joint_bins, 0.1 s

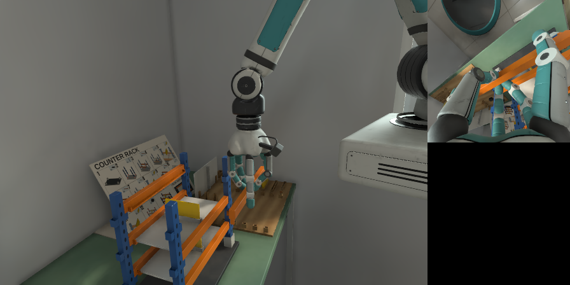R joints -31 18 133 -1 28 11, 382 196 1078, 1 0 -100, 93 36 1, 10, tips 0 -14 146, 90 -29 145, 7 11 146, -7 11 146, -89 -29 145. Torso joints 875. Base. Camera -13 699 1368, 69 -67 -26, -71 -71 -5

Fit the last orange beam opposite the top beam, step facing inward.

120 128 121 128 135 136 0 128 128 128 128 128 128 128 128 128 128 128 128 128 128 128 128 128 128 128
